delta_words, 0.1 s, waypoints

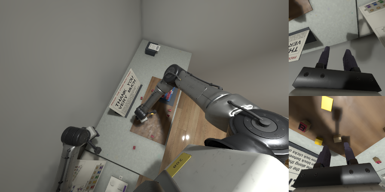R -19 886 156, 0 100 0, 44 0 -90, 40. L -299 667 7, 0 100 0, -77 0 -64, 40. Base. Head -40 69. Camera 965, 0 93 36, 100 0 0

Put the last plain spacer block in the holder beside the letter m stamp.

R left 2 down 4 near 5 ccw 1 L up 1 away 1 tipaway 0 B500499500 E502500
